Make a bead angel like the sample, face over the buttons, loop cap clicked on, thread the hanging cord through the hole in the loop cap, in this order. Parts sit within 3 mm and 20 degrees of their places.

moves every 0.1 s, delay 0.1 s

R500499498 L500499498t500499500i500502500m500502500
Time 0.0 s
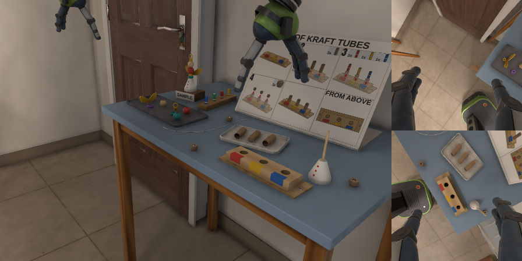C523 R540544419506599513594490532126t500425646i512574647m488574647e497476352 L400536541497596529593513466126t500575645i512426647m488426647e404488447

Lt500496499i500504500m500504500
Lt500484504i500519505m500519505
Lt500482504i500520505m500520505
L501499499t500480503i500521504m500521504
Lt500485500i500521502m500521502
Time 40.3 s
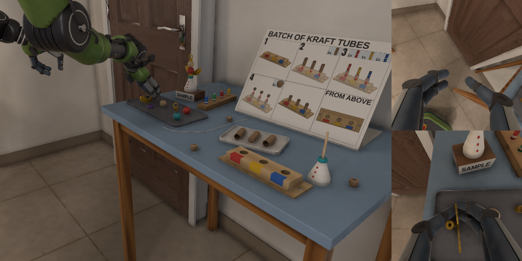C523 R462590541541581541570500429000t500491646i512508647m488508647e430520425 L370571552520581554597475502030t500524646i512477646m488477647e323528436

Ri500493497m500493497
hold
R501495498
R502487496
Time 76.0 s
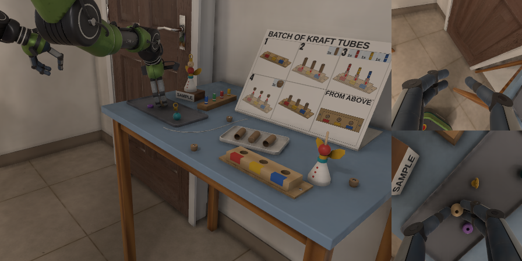C523 R472592528519598500501500400016t500482645i512514647m488515646e434518430 L370571552520581554597475502030t500524646i512477646m488477647e323528436

Rt500508497
hold
hold
R500490499t500507498i500493497
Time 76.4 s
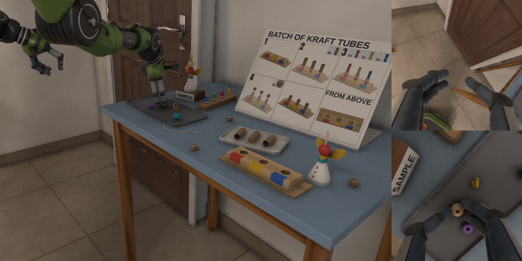C523 R472592528519598500501500400014t500483644i512515647m488514646e434517430 L370571552520581554597475502030t500524646i512477646m488477647e323528436

R500480498
R502465495500498496500
R506457489500496492500
R514454477500495488500
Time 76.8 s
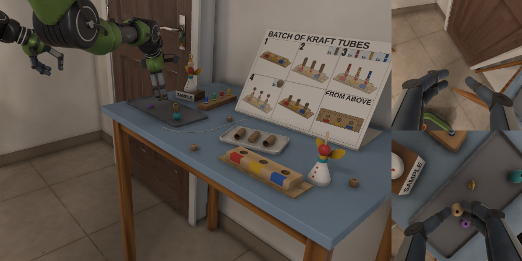C523 R473582526523597501503500400014t500483645i512514646m488514646e432519426 L370571552520581554597475502030t500524646i512477646m488477647e323528436

R523459466501494486500
R531471455501494486500
R537483449501494487500
R539491446500494488500
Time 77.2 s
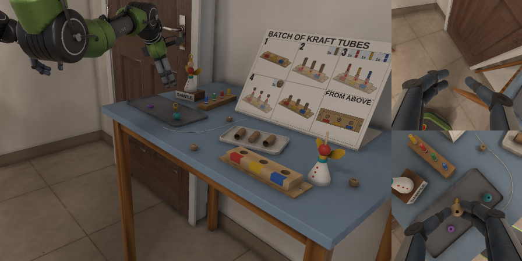C523 R483570513539592505510501401014t500483645i512514646m488514646e430525413 L370571552520581554597475502030t500524646i512477646m488477647e323528436

R539494445501494489500
R539495445501494490500
R539495445501495491500
R539494446501495492500
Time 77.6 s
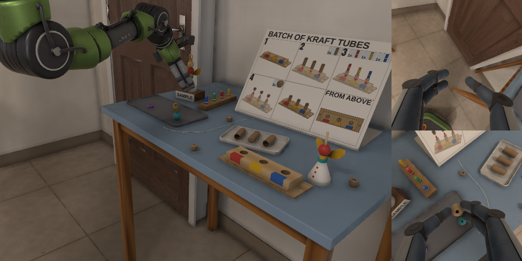C523 R496568496548587509517501401014t500483645i512514646m488514646e427527402 L370571552520581554597475502030t500524646i512477646m488477647e323528437

R539494446501494494500
R540494446500494496500
R540494446500494497500
R540495446500494499500
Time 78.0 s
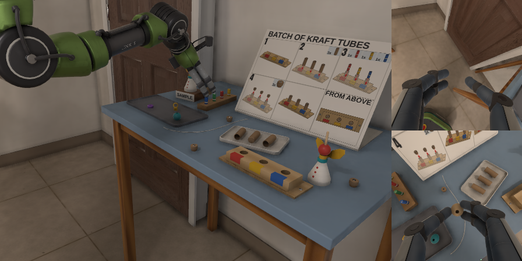C523 R510566477553584514524501403014t500483645i512514646m488514646e424528393 L370571552520581554597475502030t500524646i512477646m488477647e323528437

R540494446500494500500
R540494446499494502500
R540494446498495504500
R540494446497495506500
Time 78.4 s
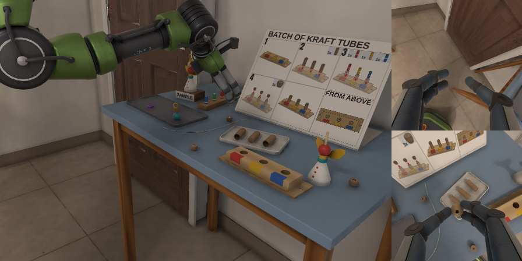C523 R525565458551584518532501405014t500483645i512514646m488514646e425528391 L370571552520581554597475502030t500524646i512477646m488477647e323528437

R540493446497494507500
R540493446496494508500
R540493446496494509500
R541493446495494510500
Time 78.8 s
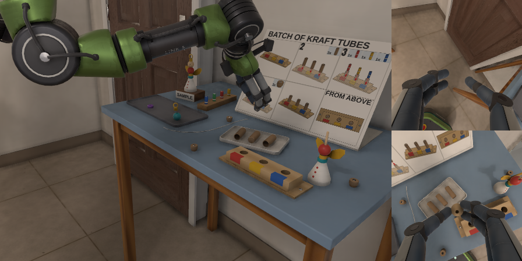C523 R539563439542589518539501408014t500483645i512514646m488514646e437527393 L370571552520581554597475502030t500524646i512477646m488477647e323528437

R540493447494494511500
R539493449494495512500
R537494451494495512500
R532495457494495510500
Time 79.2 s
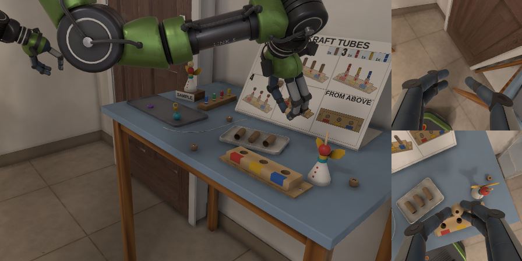C523 R555561418526595515546501411014t500483645i512514646m488514646e463518390 L370571552520581554597475502030t500524646i512477646m488477647e323528437

R527496463494496509500
R520499473496497506500
R514501480497498504500
R506502489
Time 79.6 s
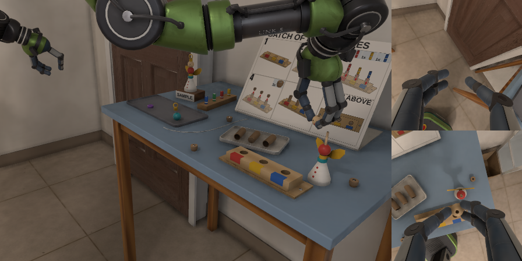C523 R563561408517598511550501413014t500483645i512514646m488514646e475510388 L370570552520581555597475502030t500524646i512477646m488477647e323528437

hold
hold
hold
R499499500
hold
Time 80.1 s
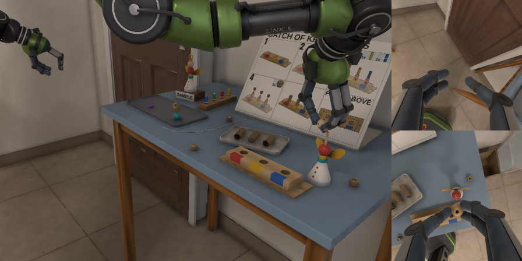C523 R565561406516598510550500414014t500483645i512514646m488514646e478508387 L370571552520581555597475502030t500524646i512477646m488477647e323528437

R502499501
R506499504
R509501506500501500500
R508504506
R505507504
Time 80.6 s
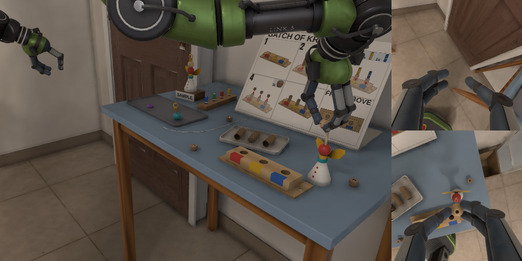C523 R567562407516598510550500413014t500483645i512514646m488514646e480507387 L370571552520581555597475502030t500524646i512477646m488477647e323528437

R502507502
R500505500
R499503499500500499500i500494498
R498502499
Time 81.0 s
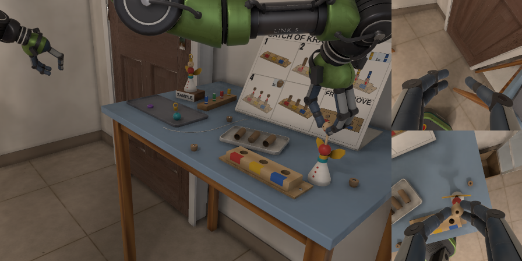C523 R569564408516598510550500413014t500483645i512514646m488514646e482505388 L370570552520581555597475502030t500524646i512477646m488477647e323528437

hold
hold
hold
R498502500
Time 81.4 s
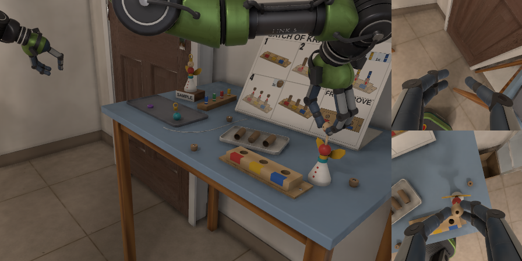C523 R569564408517598510550500413014t500483645i512514646m488514646e482505388 L370571552520581555597475502030t500524646i512477646m488477647e323528437

hold
hold
R498500500
R498498500
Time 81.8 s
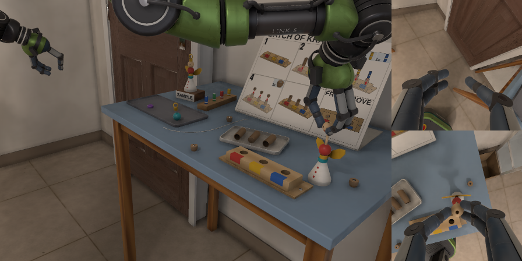C523 R568564408517598510550500413014t500483645i512514646m488514646e481505388 L370571552520581555597475502030t500524646i512477646m488477647e323528437

R499497500499500501500
R499496500
R501496501499500502500
R501497502498500502500
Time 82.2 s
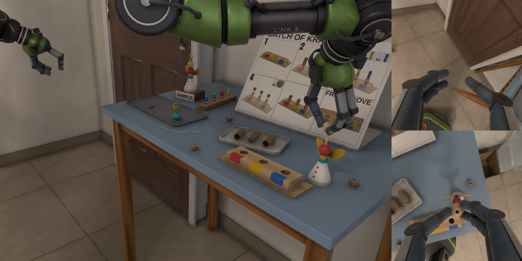C523 R569563408516598509550500413014t500483645i512515646m488514646e482505388 L370571552520581555597475502030t500524646i512477646m488477647e323528437

R501499502
R500502501
R499503500
R499504500
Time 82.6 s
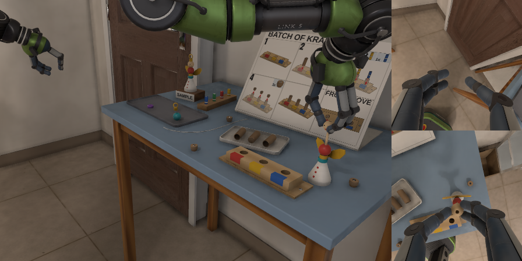C523 R569563409514599507550499413014t500483645i512515646m488514646e484503389 L370571552520581555597475502030t500524646i512477646m488477647e323528437

hold
hold
hold
hold
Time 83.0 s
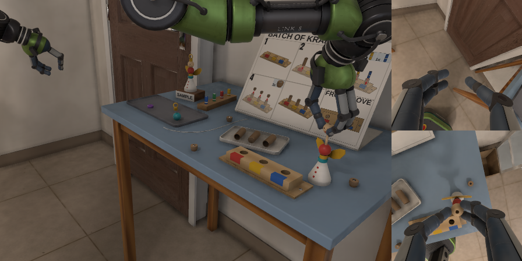C523 R569565409514599507550499413014t500483645i512515646m488514646e484503389 L370571552520581555597475502030t500524646i512477646m488477647e323528437

hold
hold
hold
R497498500
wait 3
R499506500
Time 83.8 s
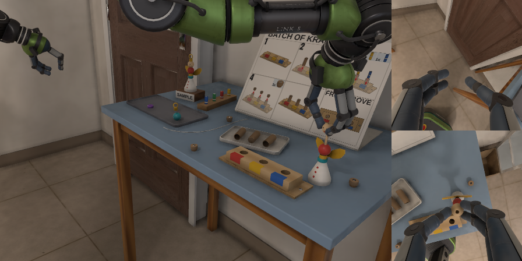C523 R569565409514599507550499413014t500483645i512515646m488514646e483504389 L370571552520581555597475502030t500524646i512477646m488477647e323528437

R499513500
R499516500
R499514500
R498508499
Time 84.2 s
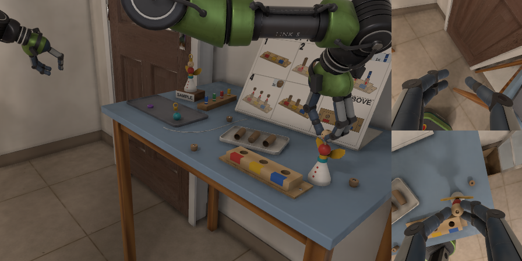C523 R569569409514599507550499413014t500483645i512515646m488514646e484503389 L370571552520581555597475502030t500524646i512477646m488477647e323528437

R498503499
hold
hold
Rt500506498i500496499m500496499
Rt500502500i500499500m500499500
